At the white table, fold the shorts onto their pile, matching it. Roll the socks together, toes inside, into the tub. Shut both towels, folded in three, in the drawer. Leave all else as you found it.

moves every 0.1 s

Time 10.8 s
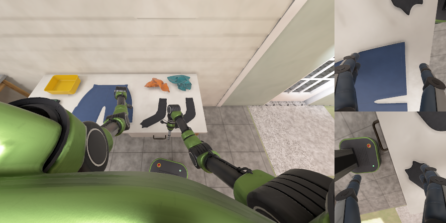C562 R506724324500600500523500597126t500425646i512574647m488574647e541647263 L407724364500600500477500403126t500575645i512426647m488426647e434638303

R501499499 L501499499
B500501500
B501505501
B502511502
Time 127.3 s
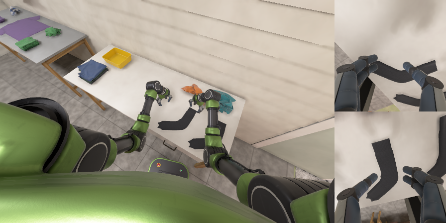C562 R554693358500600500573500431055t500463645i512535647m488535647e558649261 L493693372500600501592500538055t500537645i512464646m488465647e455650282

R505501500500502500500t500505500i500495500m500495500 L506502495500501500500t500495500i500505500m500505500
R512504500500504500500 L516505490
R522508500499508500500t500505500i500495500m500495500 L529509482500503500500t500495500m500505500
R529511500499510500500t500502500i500499500m500499500 L537512476500504499500t500499500i500501500m500502500
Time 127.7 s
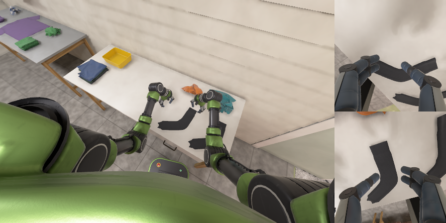C562 R559694359500600500569500427046t500468645i512531647m488531647e559649260 L499695369500600501593500537046t500532645i512469646m488469647e456650281

R533512500499512500500t500507499i500495499m500495499 L541514470500505499500t500493499i500505500m500506499
R534513500499512500500t500503500i500498500m500498500 L542514468500504499500t500498500i500502500m500502500
R535513499499512499500t500508498i500493499m500493499 L541514467500504499500t500492498i500506499m500507498
R535513498499512499500t500498500i500501500m500501500 L540515465500505499500t500501500i500500501m500499500
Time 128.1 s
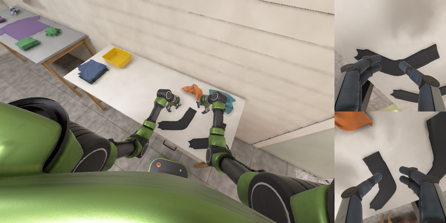C562 R570699359500600498558499419035t500474644i512527646m488526646e562648261 L513700359501600501595499532037t500527644i512473646m488474646e458651276

R535514496499512499500 L538515464500505499500i500499500
R536514495499513499500 L537515462500505499500
R536514494499513499500t500498501 L535514461500505498500t500502501i500499500
R536514494499513499500 L534514460500505498500
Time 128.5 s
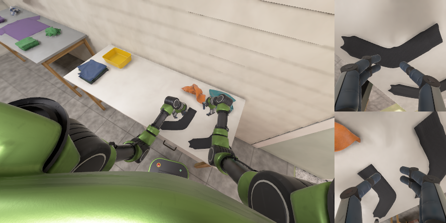C562 R581703358500600497547497412042t500470645i512529646m488529646e565648261 L524704348501600500596499527041t500530645i512471646m488472646e459652270

R536514493499512499500 L532514458500505498500
R535514491499512499500 L530515457500506499500
R535514490499512499500 L528514456500506499500
R535514489499513499500 L526514455500506498500
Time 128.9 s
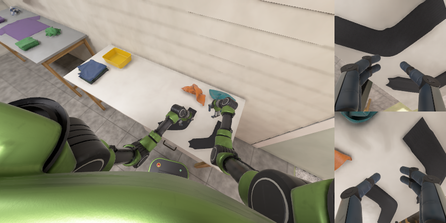C562 R594709355500600495532495405042t500470646i512529646m488529646e568648261 L536710332503600500598497520042t500530646i512471647m488472646e459653265

R536514488500513499500 L525514454500506498500
R536514487499513499500 L523514452500506498500
R536514485499512499500 L521514451500506498500
R535514484499512499500 L519513451500506498500
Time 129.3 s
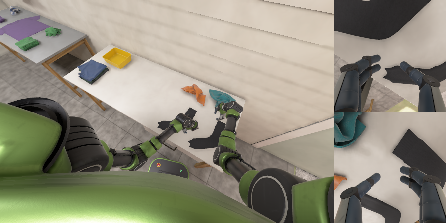C562 R607714351500600494518494402042t500470646i512529646m488529646e571648260 L544715317505600501599495513042t500530646i512471647m488472646e457654261

R535514483499512498500 L516514450500506498500
R534514483499513498500 L514513451500506498500
R529512484499511499500 L511511457500506498500
R522509487500509499500 L508508466
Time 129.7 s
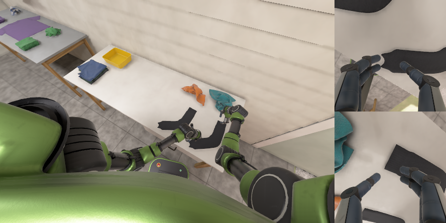C562 R618719345500600493504493400042t500470646i512529646m488529646e574647259 L549719301506600501600494506042t500530646i512471647m488472646e454655257

R513505491 L504505479500503499500
hold
R501500498
hold
hold
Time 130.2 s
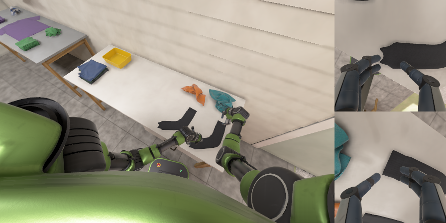C562 R620720344500600493501493400042t500470646i512529646m488529646e575647258 L550720298507600500600493504042t500530646i512471647m488472646e453655256

hold
hold
R498498500
hold
R498498500
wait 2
R500501498 L500502499
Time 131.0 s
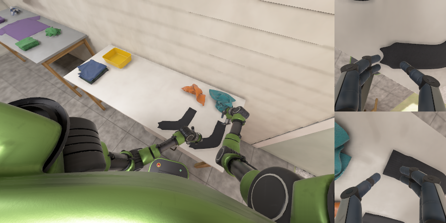C562 R620720344500600493501493400042t500470646i512529646m488529646e574647258 L550720298507600500600493504042t500530646i512471647m488472646e453655256

R500505496 L500505499
R501510494 L500510499
R502514492 L500514499
R502516491 L501516499
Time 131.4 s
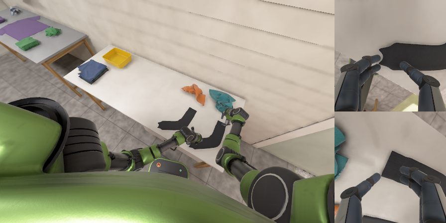C562 R621722343500600493501493400042t500470646i512529646m488529646e575648258 L550722298507600500600493504042t500530646i512471647m488472646e453655256

R502516491 L501516499500500499500
R501514492500500500500 L501514499
R501511494 L500511499
R500506496
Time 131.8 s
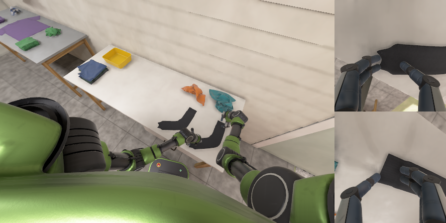C562 R622728340500600493501493400042t500470646i512529646m488529646e575648258 L550728297507600500600493504042t500530646i512471647m488472646e454654257

hold
hold
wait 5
R499499499 L499500500
R499500499 L499501500
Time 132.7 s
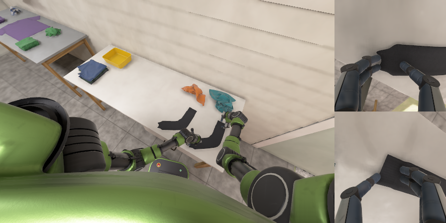C562 R622729340500600493501493400042t500470646i512529646m488529646e575648258 L550729297507600500600493504042t500530646i512471647m488472646e455654257

R499502499 L499502500
R499503499 L499503499
R499503499 L499503499
R499502499 L499503499
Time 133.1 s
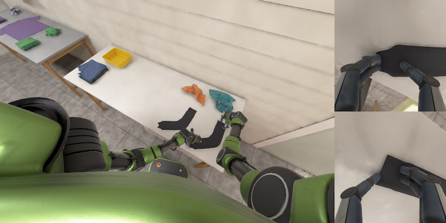C562 R622730340500600493501493400042t500470646i512529646m488529646e575648258 L550730298507600500600493504042t500530646i512471647m488472646e455654257

R499502499 L499503499
R499502499 L499503499
R499503499 L499503499
R499503499 L499503499
